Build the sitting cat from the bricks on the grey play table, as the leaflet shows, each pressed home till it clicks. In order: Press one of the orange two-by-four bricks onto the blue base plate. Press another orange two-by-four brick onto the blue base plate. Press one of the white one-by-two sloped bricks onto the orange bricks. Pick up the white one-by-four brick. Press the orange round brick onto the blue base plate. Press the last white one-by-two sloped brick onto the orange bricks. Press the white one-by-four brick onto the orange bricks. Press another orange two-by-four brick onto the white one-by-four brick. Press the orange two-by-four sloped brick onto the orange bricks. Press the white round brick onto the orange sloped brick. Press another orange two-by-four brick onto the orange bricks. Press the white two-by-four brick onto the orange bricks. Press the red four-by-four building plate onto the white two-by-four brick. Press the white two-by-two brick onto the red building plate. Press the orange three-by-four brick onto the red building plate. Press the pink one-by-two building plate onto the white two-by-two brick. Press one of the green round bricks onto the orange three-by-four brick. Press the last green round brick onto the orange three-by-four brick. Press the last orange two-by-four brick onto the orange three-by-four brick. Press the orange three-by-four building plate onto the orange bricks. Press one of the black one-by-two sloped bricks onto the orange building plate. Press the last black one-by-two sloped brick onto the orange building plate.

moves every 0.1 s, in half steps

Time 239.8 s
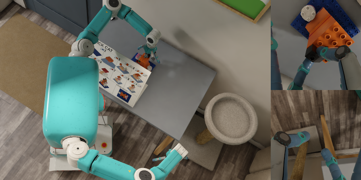C566 R591908318500600500493500600030t500479623i596500609m500521623r404500608e539824279 L561898482500600500441500419009t500510622i585500618m500488622r424500622e499829517

L498514500
L498514500
Lt500474479m500538464r501500500
hold
L498514500
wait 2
L498506500t500486491m500523485
L498500500t500500501m500501500
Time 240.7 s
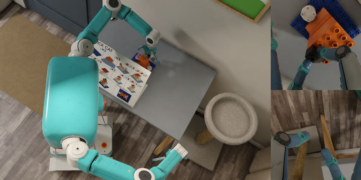C566 R591908318500600500493500600030t500479623i596500609m500521623r404500608e539824279 L561899482501600500441501419009t500510621i585500618m500488622r425500622e499830517

L498500500t500501500m500499500
L498500500t500502500m500498500
L498500500t500503499m500497499
L500494500t500504500
L498480500t500504500m500497500
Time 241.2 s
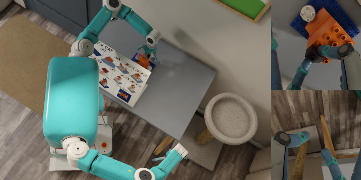C566 R591908318500600500493500600030t500479623i596500609m500521623r404500608e539824279 L561898482500600500441500419016t500514621i585500618m500485622r425500622e500830517

L498462502t500503501i503500498r494500497
L495434507t500503501i505500496m500497501r489500494
L486418520t500503501r485500491
L467452551500498498500i509500493m500498501r486500491
L445498586500494498500t500497501i510500492m500502501r488500491
